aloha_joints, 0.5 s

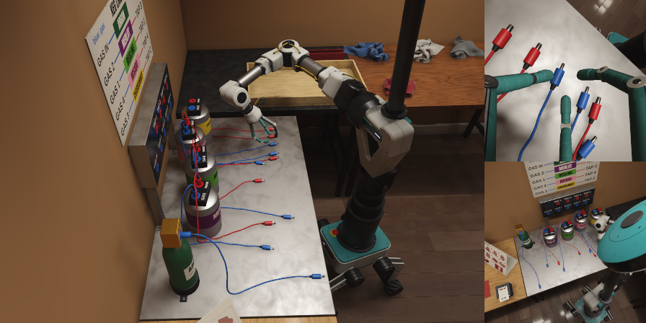R joints 118 79 -121 104 -72 106 122, 324 -387 68, -52 8 -85, 13 99 1, 37, tips 0 -25 199, 22 13 200, -21 13 199. Torso joints 242. Base. Camera 848 792 1181, -22 -68 -70, -94 33 -2
[2.068, 1.381, -2.104, 1.814, -1.261, 1.845, 2.125, 0.21, 0.000, -0.025, 0.199, 0.022, 0.013, 0.200, -0.021, 0.013, 0.199, 0.242, 0.000, 0.000, 0.000]

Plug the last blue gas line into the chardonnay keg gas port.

[2.074, 1.371, -2.178, 1.817, -1.277, 1.784, 2.125, 0.21, 0.000, -0.025, 0.199, 0.021, 0.012, 0.200, -0.021, 0.013, 0.199, 0.241, 0.000, 0.000, 0.000]
